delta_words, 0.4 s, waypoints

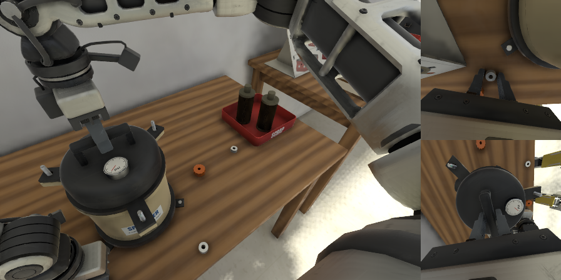R -192 257 259, 0 100 0, 59 0 -81, 23. L -235 494 91, 0 100 0, 95 0 31, 30. Base. Camera 508, 0 70 71, 100 0 0

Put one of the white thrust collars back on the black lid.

R up 2 tipaway 0 open 25 L up 2 close 30 B500500500
